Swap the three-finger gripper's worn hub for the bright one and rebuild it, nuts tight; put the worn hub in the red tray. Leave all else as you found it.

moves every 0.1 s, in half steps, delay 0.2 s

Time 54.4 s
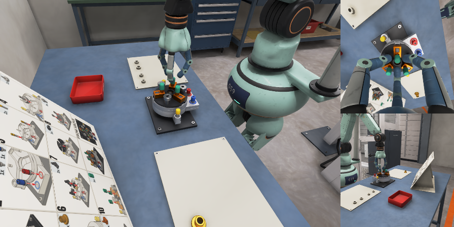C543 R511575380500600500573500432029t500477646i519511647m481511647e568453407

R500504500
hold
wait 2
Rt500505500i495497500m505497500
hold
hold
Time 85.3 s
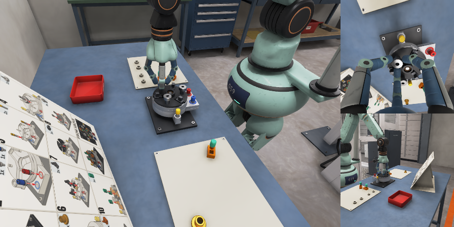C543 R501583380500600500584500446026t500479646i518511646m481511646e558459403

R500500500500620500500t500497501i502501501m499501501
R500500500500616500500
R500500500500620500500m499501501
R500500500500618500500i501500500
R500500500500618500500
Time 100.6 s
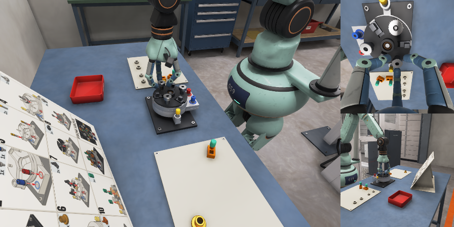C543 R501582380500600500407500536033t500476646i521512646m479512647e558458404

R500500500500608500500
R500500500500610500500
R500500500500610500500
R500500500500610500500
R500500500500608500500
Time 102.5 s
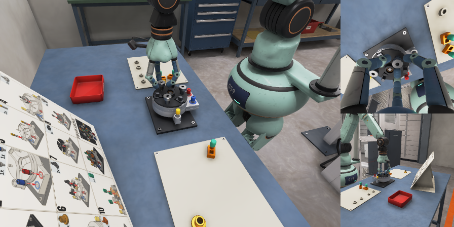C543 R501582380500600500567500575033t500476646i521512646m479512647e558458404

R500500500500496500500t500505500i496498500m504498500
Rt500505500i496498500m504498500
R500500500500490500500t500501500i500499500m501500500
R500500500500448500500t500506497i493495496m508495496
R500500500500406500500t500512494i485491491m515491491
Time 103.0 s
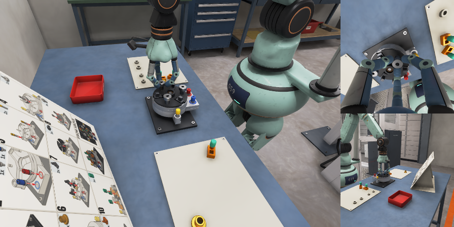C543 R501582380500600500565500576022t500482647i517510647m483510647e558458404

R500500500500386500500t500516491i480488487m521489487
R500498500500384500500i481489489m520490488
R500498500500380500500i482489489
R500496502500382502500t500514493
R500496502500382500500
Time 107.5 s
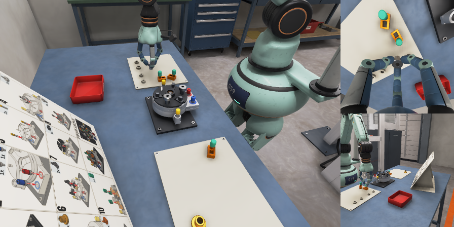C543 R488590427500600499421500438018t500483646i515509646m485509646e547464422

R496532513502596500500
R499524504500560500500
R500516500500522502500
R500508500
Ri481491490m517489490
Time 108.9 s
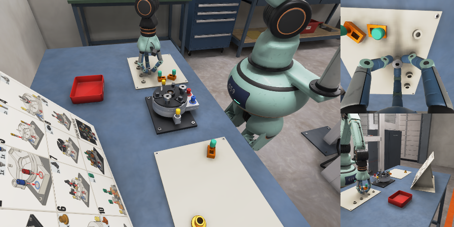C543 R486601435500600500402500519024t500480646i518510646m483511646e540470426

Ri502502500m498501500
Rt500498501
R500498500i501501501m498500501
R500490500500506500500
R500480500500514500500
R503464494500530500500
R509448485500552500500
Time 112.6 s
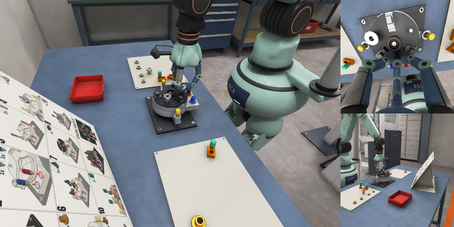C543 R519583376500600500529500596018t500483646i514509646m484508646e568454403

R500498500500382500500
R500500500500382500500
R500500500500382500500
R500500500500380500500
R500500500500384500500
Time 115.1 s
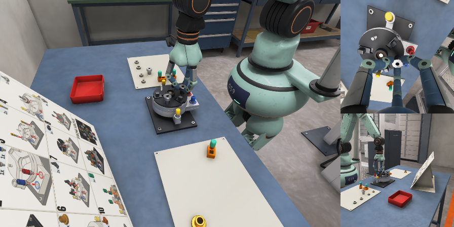C543 R519583376500600500600500507018t500483646i515508646m485508646e567454404

R500500500500504500500t500504499i495496498m506497498
Rt500499500i501500500m499500500
R500500500500510500500t500497500i503502500m497502500
R500502500500548500500t500495500i504502500m496502500
R500502500500588500500t500494500i505503500m495503500
R500500500500606500500t500496500i503502500
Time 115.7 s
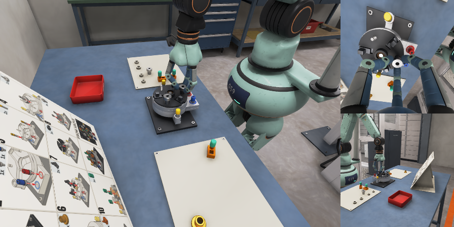C543 R519583376500600500600500503023t500481647i517509647m483509647e568454404

R500500500500608500500m498501500
R500500500500608500500
R500500500500608500500
R500500500500610500500
R500500500500608500500
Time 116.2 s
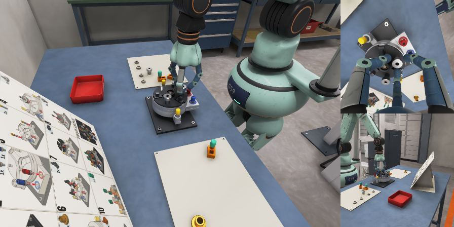C543 R519583376500600500562500421032t500476647i521512647m479512647e568454404

R500500500500610500500
R500500500500608500500
R500500500500610500500
R500500500500610500500
R500500500500610500500
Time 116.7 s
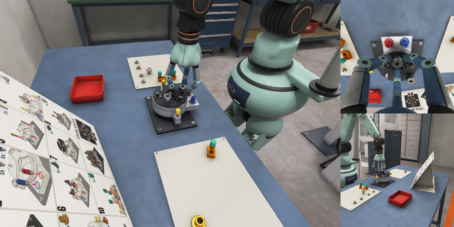C543 R519583376499600500464500407032t500476647i521512647m479512647e568454404

R500500500500608500500
R498500500498608500500
R500500500498610500500
R500500500500612500500
R500500500500610500500
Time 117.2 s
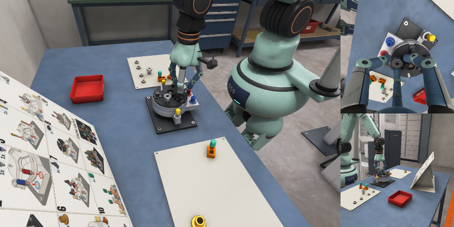C543 R519583376500600500402500482032t500476647i521512647m479512647e568454404

R500500500500608500500
R500500500500608500500
R500500500500610500500
R500500500500610500500
R500500500500610500500
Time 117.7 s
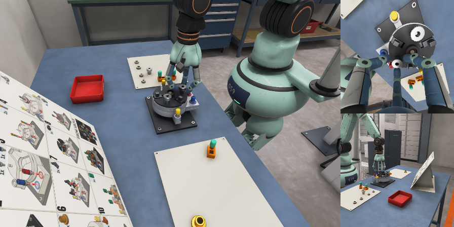C543 R519583376500600500435500576032t500476647i521512647m479512647e568454404

R500500500500610500500
R500500500500608500500
R500500500500602500500
R500500500500564500500
hold
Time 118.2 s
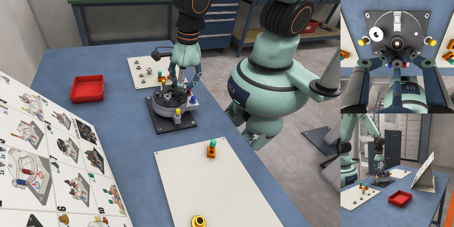C543 R519583376500600500532500595032t500476647i521512647m479512647e567454404

hold
hold
Rt500505500i495497500m505497500
R500500500500498500500
R500500500500496500500t500505500i495497500m505497500
R500500500500496500500t500505500i495497500m505497500
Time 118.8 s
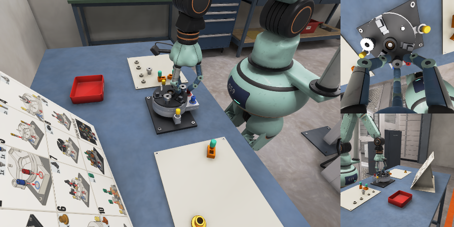C543 R519583376500600500557500582031t500477647i520512647m479512647e567454404

R500500500500496500500t500505500i495497500m501500500
R500500500500488500500t500505498i492496496m508495496
R500500500500450500500t500511494i485491491m516491491
R502500500500406500500m517491491
R500500500500384500500t500511494i486491491m517492491
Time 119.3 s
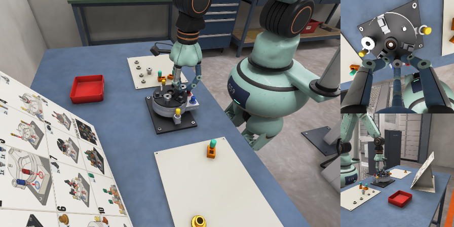C543 R519583376500600500552500585021t500482647i516509648m483509648e568454404

R500500500500384500500t500513494i484490490m518492490
R500498500500382500500t500514492i482489488m520491488
R500498500500382500500t500515492i482488488m521490487
R500498500500384500500
R500498500500382500500m521491488
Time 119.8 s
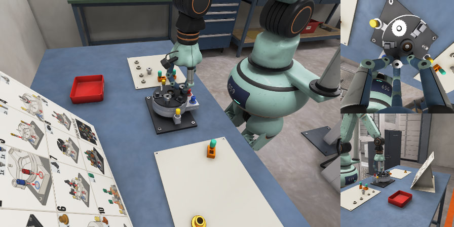C543 R519583376500600500455500590019t500482646i514509646m484508646e567454403

R500498500500380500500
R500498500500382500500
R500498500500380500500
R500498500500382500500
R500498500500382500500
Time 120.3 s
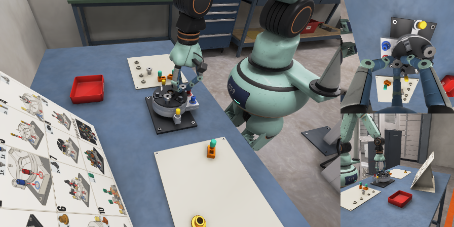C543 R519583376500600500400500500019t500483646i514508646m484508646e568454403

R500498500500380500500
R500498500500380500500
R498498500500380500500
R498498500500384500500
R498498500502380500500
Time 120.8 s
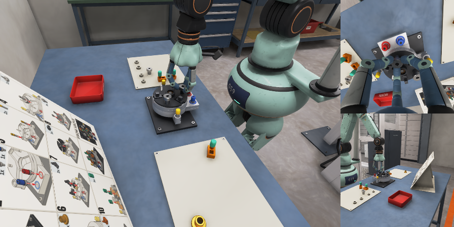C543 R519583376499600500456499410019t500483646i514508646m484508646e568454404

R498498500502382500500
R500498500500380500500
R500498500500382500500
R500500500500382500500
R500500500500382500500
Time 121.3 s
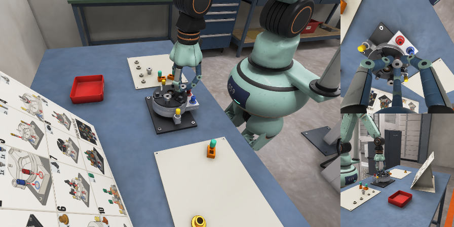C543 R519583376500600500560500420019t500483646i515508646m485508646e568454404

R500498500500390500500
R500498500500430500500
R500500500500474500500
R500500500500496500500t500512494i484489490m517492491
Rt500510496i487491492m514494493
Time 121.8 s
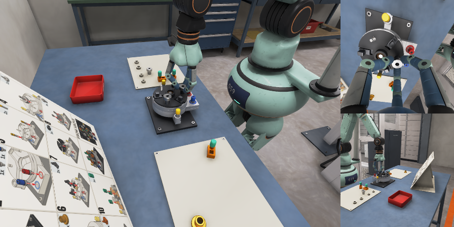C543 R519583376500600500600500504019t500483646i515508646m485508646e568454404

hold
Rt500508497i490493495m511495495
R500500500500502500500t500503499i496498499m504498499
Rt500499500i501501500m499500500
R500500500500504500500t500497500i502501500m497501500
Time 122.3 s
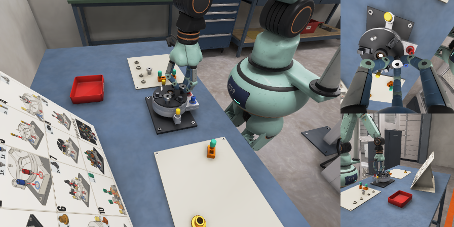C543 R519583376500600500600500505019t500482646i515508646m484509646e568454404

R500500500500512500500t500496499i504502499m496502499
R500500500500550500500
R500500500500594500500i503502500m498502500
R500500500500616500500t500499500
R500500500500618500500t500499501
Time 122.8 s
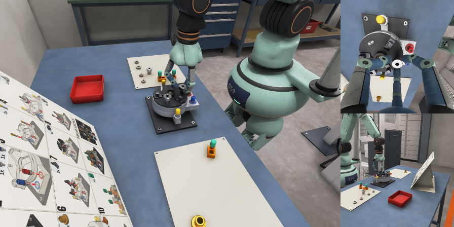C543 R519583376500600500598500478028t500478646i519510646m480511646e568454404

R500500500500616500500t500499501i501501500m499501500
R500500500500620500500
R500500500500620500500
R498500500500618500500
R498500498500618500500
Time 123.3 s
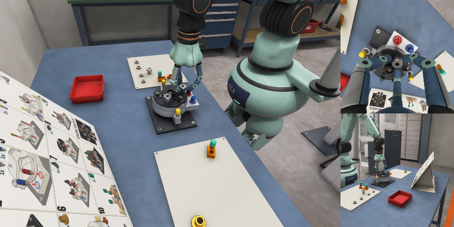C543 R519583376500600500524500403031t500477647i521512646m479512646e568454404

R500500500500620500500
R500500500500620500500
R500500500500618500500
R500500500500620500500
R500500500498620500500
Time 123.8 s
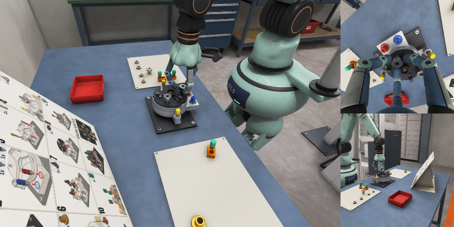C543 R519583376500600500424500435032t500477647i521512646m479512646e568454404

R500500500498620500500
R500500500500618500500
R500500500500616500500
R500500500500620500500
R500500500500618500500
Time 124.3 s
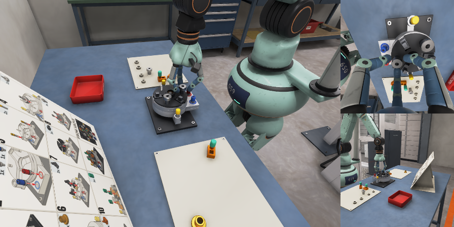C543 R519583376500600500409500541032t500477647i521512646m479512646e568454404

R500500500500618500500
R502500500500618500500
R502500500500618500500
R500500500500620500500
R500500500500610500500
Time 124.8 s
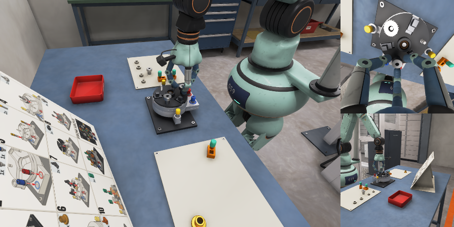C543 R519583376500600500496500600032t500477647i521512646m479512646e568454404

R500500500500570500500
hold
hold
R500500500502500500500
hold
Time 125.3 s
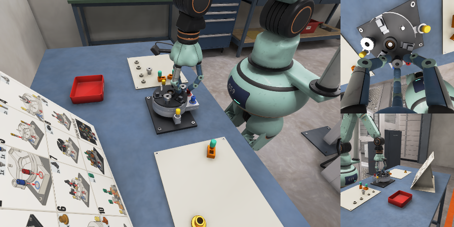C543 R519583376500600500557500582032t500477647i521512646m479512646e568454404

R500500500500500500500
hold
hold
R500500500500498500500t500505500i496498500m504498500
hold
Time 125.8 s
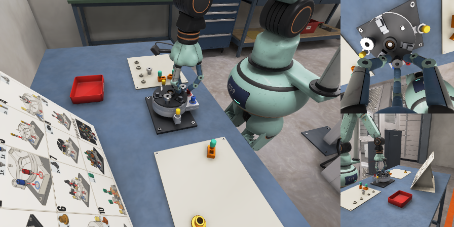C543 R519583376500600500557500582032t500477647i521512646m479512646e568454404

R500500500500496500500t500505500i496498500m504498500
Rt500505500i496498500m504497500
R500500500500496500500t500499500i496498500m504497500
R500500500500488500500t500499500i498499500m500499500
R500500500500450500500t500507497i493496496m507496496
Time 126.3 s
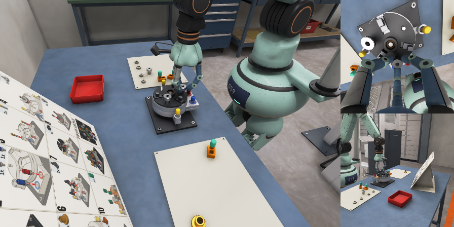C543 R519583376500600500555500584023t500481647i517510647m483510647e568454404

R500500500500406500500t500514494i486491492m515492492
R500500500500386500500t500517492i482489489m519490489
R500500500500382500500t500517492i482488488m520490488
R500500500500380500500t500516492
R500498500500384500500
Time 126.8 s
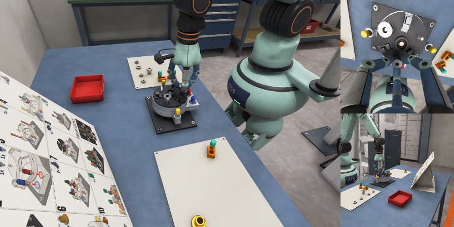C543 R519583376500600500487500599019t500483646i514510646m484508646e568454404

R500498500500384500500
R500498500500382500500
R500498500500380500500
R500500500500380500500
R500500500500382500500
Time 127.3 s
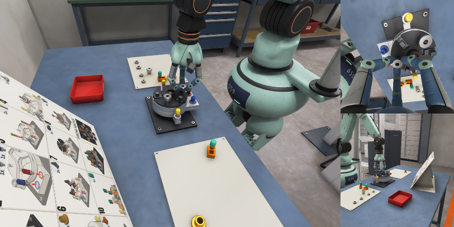C543 R519583376500600500406500533018t500483646i514510646m485508646e568454404

R498498500500382500500
R498498500500382500500
R500500500500384500500
R500498500500384500500
R498498500500382500500
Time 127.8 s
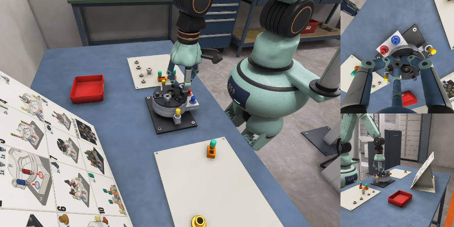C543 R519583376500600500429500430018t500483646i514510646m485508646e568454404

R498500500500380500500
R500498500500380500500i483487489m520492489
R500498500500382500500
R500500500500380500500
R500498500500380502500
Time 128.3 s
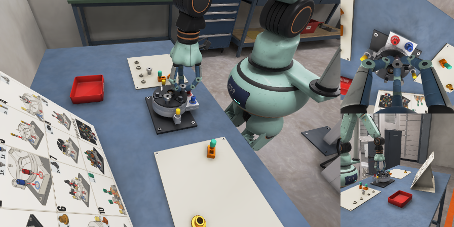C543 R519583376500600500531500405018t500483646i514509646m485508646e568454404

R500498500500380502500
R500500500500382500500
R500498500500390500500
R500498500500432500500
R500500500500476500500
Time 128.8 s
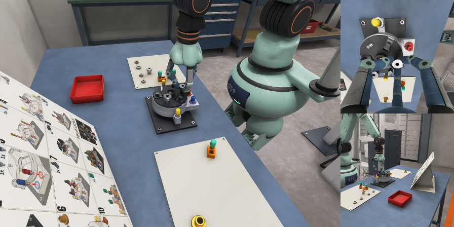C543 R519583376500600500599500486018t500483646i515509646m485509646e568454404

hold
Rt500511495i488492493m513493493
Rt500508496i491494495m510495495
R500498500500502500500t500503499i497498499m503498499
Rt500499500i501500500m499500500
R500500500500504500500t500497500i502501500m498501500
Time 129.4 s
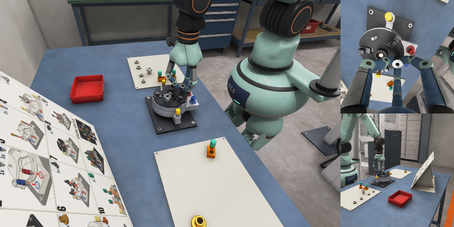C543 R519583376500600500600500506019t500483646i515510646m485509646e568454404

R500500500500512500500t500496500i503502500m497502500
R500500500500552500500
R500500500500594500500i502501500
R500500500500614500500t500498500i502500500m498501500
R500500500500618500500t500498500
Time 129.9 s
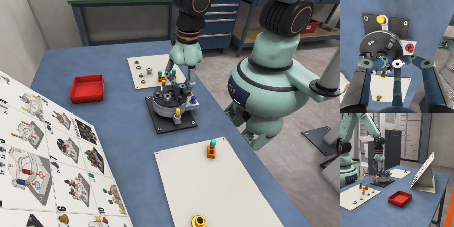C543 R519582376500600500598500478027t500478647i518512646m482511646e568454404

R500500500500620500500
R500500500500620500500
R500500500500618500500m499500500
R500500500500620500500
R500500500500620500500
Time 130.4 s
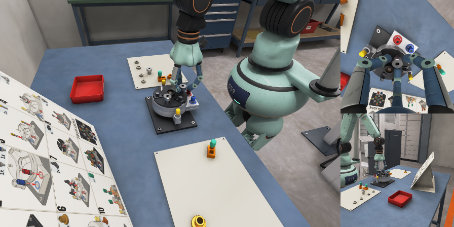C543 R519582376499600500524500403031t500476647i520511646m480512646e568453404

R500500500500620500500
R500500500500618500500
R500500500498618500500
R500500500498618500500
R500500500500618500500
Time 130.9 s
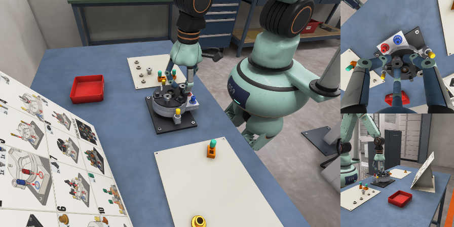C543 R519582376500600500423500436031t500476647i520511646m479512646e568453404

R500500500500618500500
R500500500500620500500
R500500500500618500500
R500500500500616500500
R500500500500616500500
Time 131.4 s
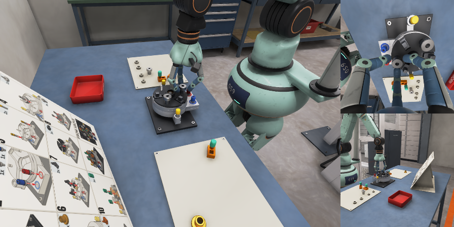C543 R519582376500600500409500542031t500476647i520511646m479512646e568454404

R500500500500618500500
R500500500500620500500
R500500500500620500500
R500500500500620500500
R500500500500610500500
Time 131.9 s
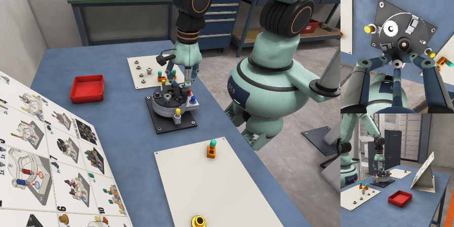C543 R519582376500600500497500600031t500476647i520511646m479512646e568454404

R500500500500568500500
hold
hold
R500500500500500500500
Rt500505500i496498500m504498500
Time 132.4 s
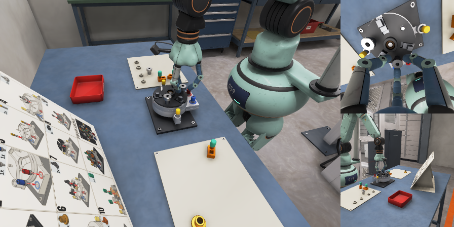C543 R519582376500600500557500582031t500476647i520511646m479512646e568454404

hold
R500500500500496500500t500505500i496498500
Rt500505500i496498500m504498500
R500500500500496500500t500503500i496498500m504498500
Rt500503498i496497498m504498498
R502500500500490500500t500509495i488493493m512493493
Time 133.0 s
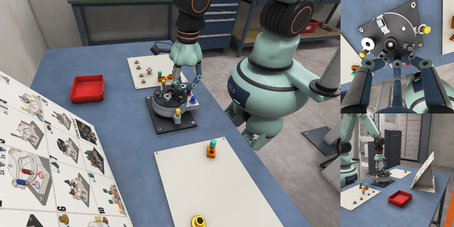C543 R519582376500600500556500583022t500482647i516510647m483510647e568454404

R502500500500448500500t500515492i481489488m519489488
R500500500500404502500t500516492i481489488m519489489
R500500500500386500500m519491489
R500498500500382500500
R500498500500384500500i483488489
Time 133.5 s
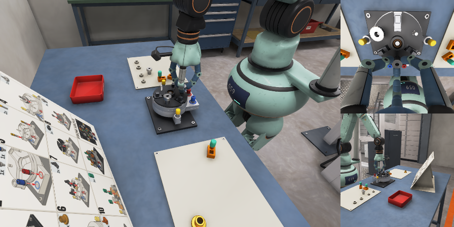C543 R519583376500600500510500600019t500483646i514509646m484508646e568454404

R500498500500380500500
R500498500500380500500
R500498500500382500500
R500498500500384500500
R500498500500382500500
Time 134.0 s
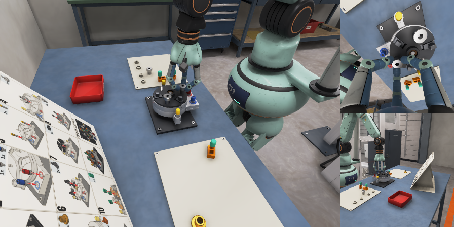C543 R519582376500600500415500553019t500483646i514509646m484508646e568454404

R500498502500382500500
R500498502500380500500
R500498500500380500500
R498498500500382500500
R498498500500382500500
